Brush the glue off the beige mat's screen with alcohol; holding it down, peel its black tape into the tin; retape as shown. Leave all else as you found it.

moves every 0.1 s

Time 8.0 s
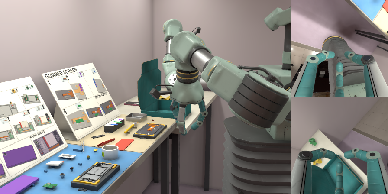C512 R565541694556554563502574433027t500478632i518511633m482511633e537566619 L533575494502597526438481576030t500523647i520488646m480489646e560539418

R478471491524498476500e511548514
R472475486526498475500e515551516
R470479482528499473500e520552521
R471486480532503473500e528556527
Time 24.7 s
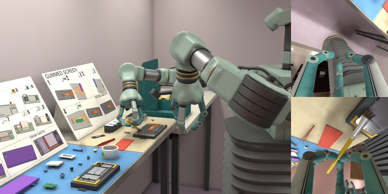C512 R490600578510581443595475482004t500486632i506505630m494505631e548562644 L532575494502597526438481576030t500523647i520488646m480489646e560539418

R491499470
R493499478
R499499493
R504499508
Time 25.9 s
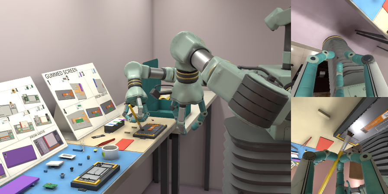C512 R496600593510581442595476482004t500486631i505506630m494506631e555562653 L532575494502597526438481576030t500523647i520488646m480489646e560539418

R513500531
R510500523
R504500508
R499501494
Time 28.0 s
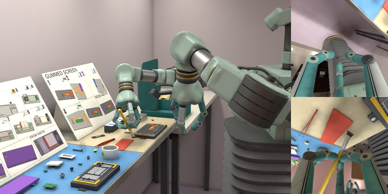C512 R488598570509581443595476481004t500486632i505506631m494506631e544562637 L532575493502597526438481576030t500523647i520488646m480489646e560539418

R512485498505508512500e512502521 Le498501501
R516490498506511516500
R517493497506512518500
R517496497505512518500
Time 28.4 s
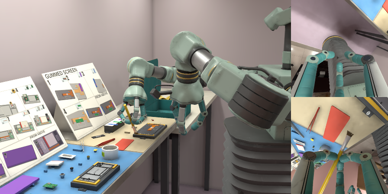C512 R491595569488585449595494469004t500486632i505506631m494506631e549562645 L533575493502597526438481576030t500523647i520488646m480489646e560539418

R517497496505511517500
R516497496506511517500
R516498495506511517500
R515503495506511516500
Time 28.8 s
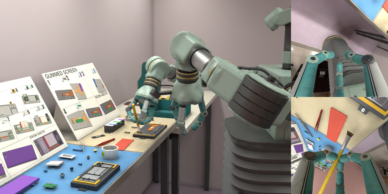C512 R496594568464583458589517457004t500486632i505506631m494506631e553562651 L532575493502597526438481576030t500523647i520488646m480489646e560539418

R513509496505509514500
R508514497503506510500
R504516499
R503511505
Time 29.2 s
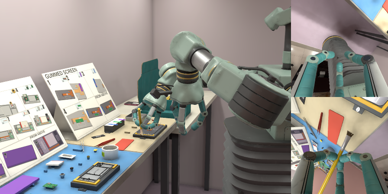C512 R498598567450579466582530451004t500486632i505506631m494506631e553565651 L533575493502597526438481576030t500523647i520488646m480489646e560539418

R505505513t500512493i488491488m513490487
R509501523
R512499530
R514499535
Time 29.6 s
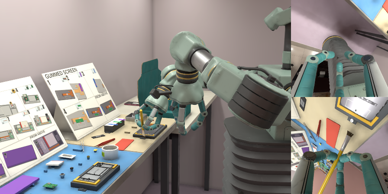C512 R501600573449579466581531451004t500486632i505506631m494506631e558566657 L532575493502597526438481576030t500523647i520488646m480489646e560539418

R514499536
R514499537
R514500537
R514504539i490490489m513491489
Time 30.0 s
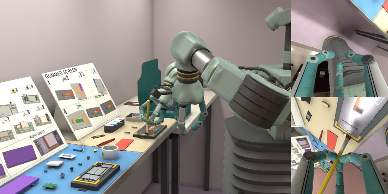C512 R505598585449578465581532451004t500486632i503506630m493505630e568566666 L533575493502597526438481576030t500523647i520488646m480489646e560539418

R513507539
R510506532
R508503524e520497513
R505503512t500510494m517493488
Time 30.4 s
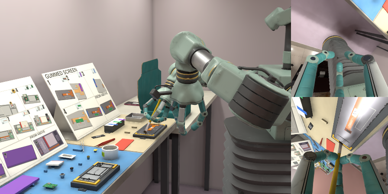C512 R508599595449578464581531451005t500487632i501508630m490503631e579566673 L532575493502597526438481576030t500523647i520488646m480489646e560539418

R500503495
R494503480
R490504469
R488505463
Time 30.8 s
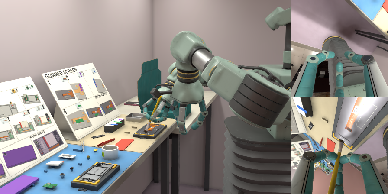C512 R507599592449578465581531451003t500486632i503506630m493503630e574566671 L533575494502597526438481576030t500523647i520488646m480489646e560539418

R487505461
R487504461
R487502461
R488499462t500509494i488492490m514495489
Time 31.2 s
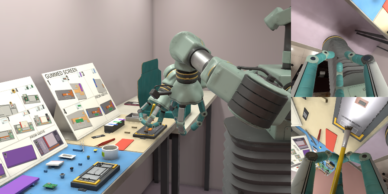C512 R502601579450579466582530451000t500491630i504504629m494500630e562567661 L532575494502597526438481576030t500523647i520488646m480489646e560539418

R489498463
R492498472t500502503i499498503m503502503
hold
Rt500503502
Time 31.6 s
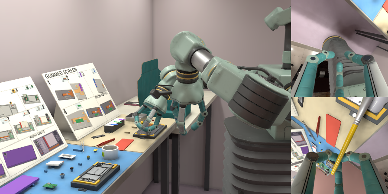C512 R499601568450579466582530451000t500490633i505504633m493502633e555567653 L532575493502597526438481576030t500523647i520488646m480489646e560539418

Rt500502499i499498499m503501499
Rt500507495i491494493m510496493
R501501500502499498500t500512491i485491487m516492486
R500503499504498495500t500514489i482489484m519490483
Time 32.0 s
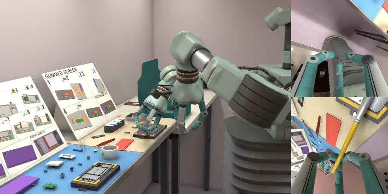C512 R499601568450580466582530451000t500492634i504503633m493502634e554566652 L533575494502597526438481576030t500523647i520488646m480489646e560539418

R499507498508497490500
R498510497511496487500
R498512496513495485500
R498513497513495484500
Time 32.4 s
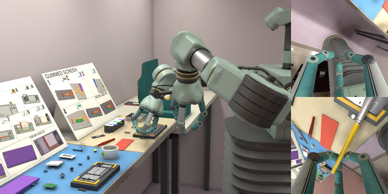C512 R498605568463589474588524458000t500493633i504503633m494501633e549562646 L532575493502597526438481576030t500523647i520488646m480489646e560539418

R498513497513495484500
R498514498513495484500
R498514498513495484500
R498515499513495484500
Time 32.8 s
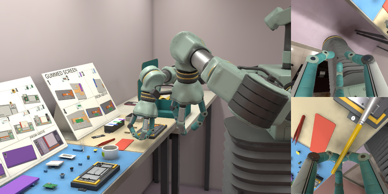C512 R498610567484598487594511466000t500493633i504503633m494501633e543557635 L532575493502597526438481576030t500523647i520488646m480489646e560539418

R498513499512495486500
R499511500510496489500
R500507500507497493500t500509492i488492488m514494488
Rt500498497i500499495m502501495
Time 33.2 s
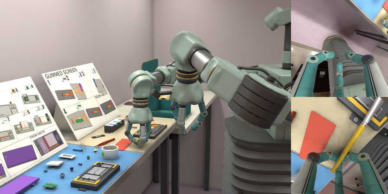C512 R497615567499600499596501472000t500493633i504503633m494501633e539554625 L532575493502597526438481576030t500523647i520488646m480489646e560539418

Rt500488499i513506499m490508499
Rt500485502i515508501m486509501
Rt500489501m488508502
hold
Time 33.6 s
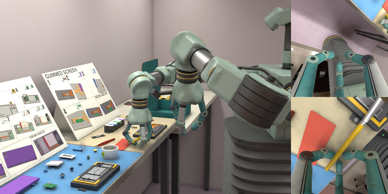C512 R497615567500600500596500473024t500479633i517509632m483509632e539554624 L533575493502597526438481576030t500523647i520488646m480489646e560539418

hold
Rm500501500
Ri499500500
Ri499500500m501500500
hold
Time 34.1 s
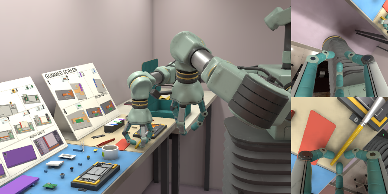C512 R497615567500600500596500473028t500478632i519511633m481511633e539554624 L532575493502597526438481576030t500523647i520488646m480489646e560539418

hold
R501494502
R502488504
R503481508
R505479514
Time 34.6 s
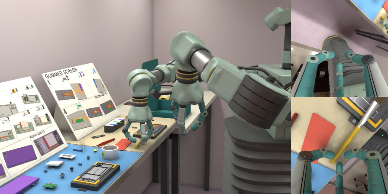C512 R498612568500600500596500473027t500478632i518511633m481511633e539552625 L532575493502597526438481576030t500523647i520488646m480489646e560539418

R507483522
R509489529
R509494527
R507497521
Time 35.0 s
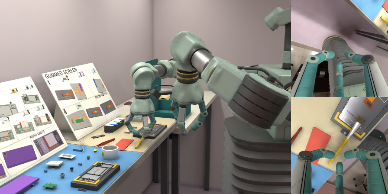C512 R500608576499600500596501473027t500478632i518511633m481511633e543549633 L533575493502597526438481576030t500523647i520488646m480489646e560539418

R504498512
hold
hold
hold
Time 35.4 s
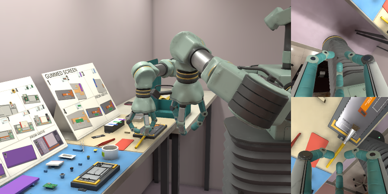C512 R501608579500600500596500473027t500478632i518511633m481511633e544549635 L532575493502597526438481576030t500523647i520488646m480489646e560539418

hold
R501503501503501499500
R501506501505501498500
R501511500507501498500
R500513500507501498500
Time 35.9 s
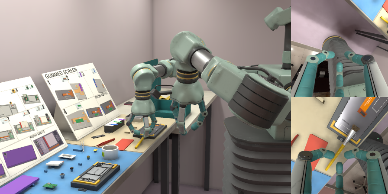C512 R501610579501600505596500472027t500478632i518511633m481511633e543548633 L532575493502597526438481576030t500523647i520488646m480489646e560539418

R501513500
R501510501
hold
R501502501
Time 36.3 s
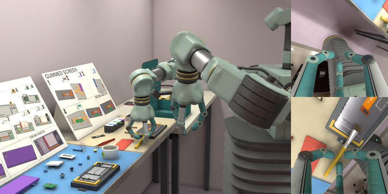C512 R501614579503600509596500471027t500478632i518511633m481511633e541550631 L532575493502597526438481576030t500523647i520488646m480489646e560539418

hold
Rt500504501i496498500m504498500
Rt500505501
Ri495497500m504498500
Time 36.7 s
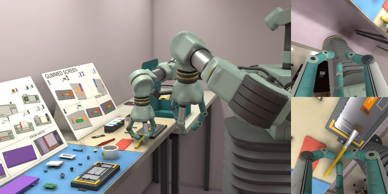C512 R501614579503600509596500471022t500481633i516509633m484509633e541550630 L532575493502597526438481576030t500523647i520488646m480489646e560539418

Rt500504500i495497500m504497500
Rt500504500i495497500m504497500
Rt500504500i495497500m504497500
Rt500499500i500500499m505497500
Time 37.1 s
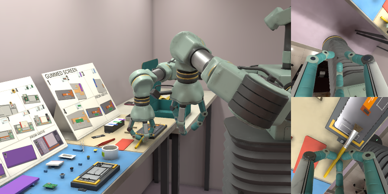C512 R501614579503600509596500471013t500485634i511507633m488507633e541550630 L532575493502597526438481576030t500523647i520488646m480489646e560539418

Rt500499499m505497499
Ri501500499m505497499
Rm505497499
Rt500501499m501499499
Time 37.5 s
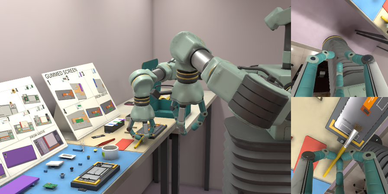C512 R501614579503600509596500471011t500483633i512507632m492505633e541550630 L532575493502597526438481576030t500523647i520488646m480489646e560539418

Rt500506497i495497497m505496496
Rt500510494i490494492m509494491
Rt500512493i487492490m513491488
hold
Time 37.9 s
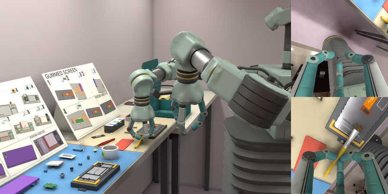C512 R501614579503600509596500471006t500485632i508506630m495506631e541550630 L532575493502597526438481576030t500523647i520488646m480489646e560539418

Rm511491490
hold
hold
Rt500512493i489492490m512490488
Ri488491490m513490488
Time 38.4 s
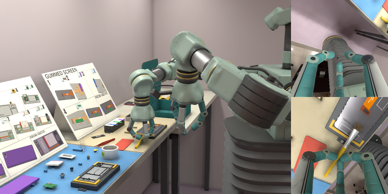C512 R501614579503600509596500471005t500486632i507506630m495506631e541550630 L532575493502597526438481576030t500523647i520488646m480489646e560539418

hold
Ri488491489
hold
hold
R501493500
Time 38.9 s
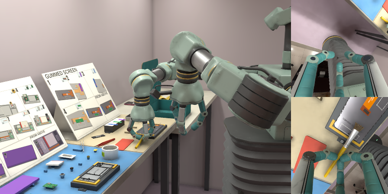C512 R501614579503600509596500471005t500486632i507506631m495506631e541550630 L532575493502597526438481576030t500523647i520488646m480489646e560539418

R502487500
R501477500
R500471499
R495470489496500503500
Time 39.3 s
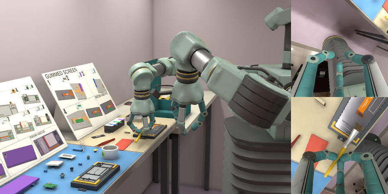C512 R500607579502600509596500471005t500486632i507506631m495506631e542546630 L532575493502597526438481576030t500523647i520488646m480489646e560539418

R489474477491500506500
R483480465487501510500
R479484459484501512500
R477487455482501514500
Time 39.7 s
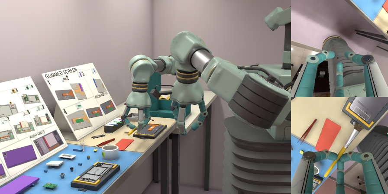C512 R495601568493600496595506470005t500486632i507506631m495506631e541546627 L532575493502597526438481576030t500523647i520488646m480489646e560539418

R476488453481500514500
R476489453481500514500
R476489453482500514500
R476489453482501514500
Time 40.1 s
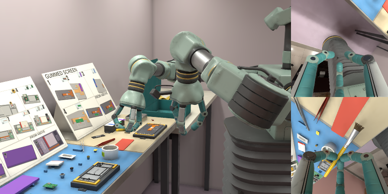C512 R484596549475593472593516467005t500486632i507506631m495506631e539552623 L532575493502597526438481576030t500523647i520488646m480489646e560539418

R476489453481501514500
R476489453481501514500
R476489454482500514500
R479490457483500513500
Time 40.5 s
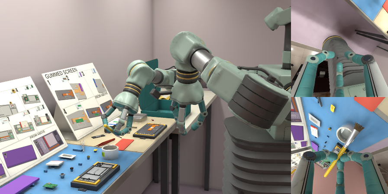C512 R475593531460579454590523463005t500486632i507506631m495506631e536561617 L532575493502597526438481576030t500523647i520488646m480489646e560539418

R481491463485500511500
R486493472488501509500
R491495481492501507500
R496497490
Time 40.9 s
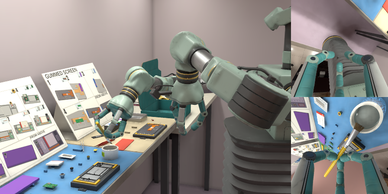C512 R469590521453568444587527459005t500486632i507506631m495506631e535567611 L532575493502597526438481576030t500523647i520488646m480489646e560539418

R499497496498500502500
hold
hold
hold
R502504504
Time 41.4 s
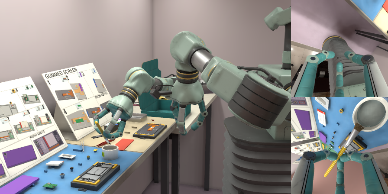C512 R469590520452567443587527459005t500486632i507506631m495506631e535568610 L532575493502597526438481576030t500523647i520488646m480489646e560539418

R503510506
R503516508
R503518508
R503518508
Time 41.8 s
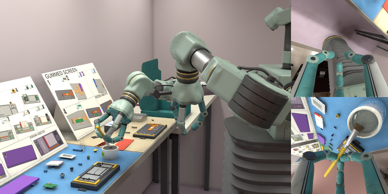C512 R469595522452567443587527459005t500486632i507506631m495506631e536572613 L532575493502597526438481576030t500523647i520488646m480489646e560539418

R503515507
R502509506
R502502503
R501493499
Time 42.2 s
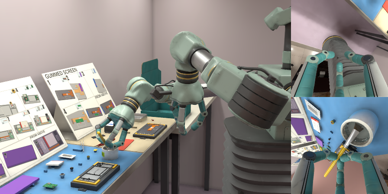C512 R470599524452567443587527459005t500486632i507506631m495506631e537575614 L532575493502597526438481576030t500523647i520488646m480489646e560539418

R501484495
R500476492
R501473493
R504476505501499498500
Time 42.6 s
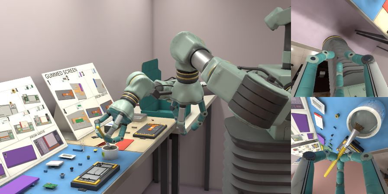C512 R469593522452567443587527459005t500486632i507506631m495506631e536570612 L532575493502597526438481576030t500523647i520488646m480489646e560539418

R509484521501498495500
R514492539501497492500
R518499550500496491500
R520502555500495490500
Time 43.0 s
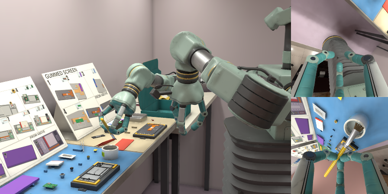C512 R473590532459571443590521461005t500486632i507506631m495506631e538567621 L532575493502597526438481576030t500523647i520488646m480489646e560539418

R521504556501495490500
R521504556501495490500
R520504556501495490500
R520504556501495490500
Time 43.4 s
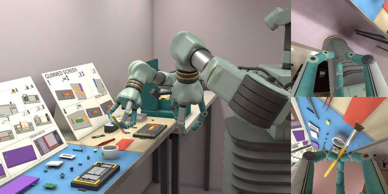C512 R480591549469575442593512466005t500486632i507506631m495506631e544567636 L532575493502597526438481576030t500523647i520488646m480489646e560539418

R520504556501495490500
R520504556501496490500
R520503556501496489500
R520504556501496489500
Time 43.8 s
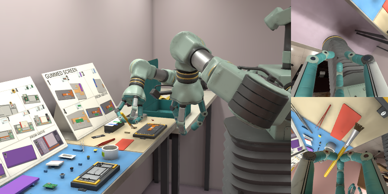C512 R488594571483579441596499472005t500486632i507506631m495506631e551566648 L532575493502597526438481576030t500523647i520488646m480489646e560539418

R520504556501495490500
R520504556501495490500
R520504556501495490500
R520504555501495490500
